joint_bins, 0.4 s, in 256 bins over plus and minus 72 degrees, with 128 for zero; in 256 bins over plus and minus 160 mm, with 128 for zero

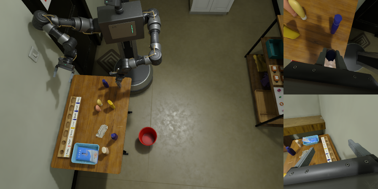R joints -19 133 14 142 -68 -50 3, 491 -510 1132, 80 -47 -38, -42 -88 21, 110. L joints 86 -2 -95 92 -60 -1 -98, 436 -133 861, -8 -42 -91, -98 19 0, 28. Torso joints 686. Base. Camera 1214 61 2344, -37 1 -93, 15 99 -5

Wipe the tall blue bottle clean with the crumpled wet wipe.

128 128 128 128 128 128 128 255 142 129 139 132 119 140 138 35 128 128 128 128
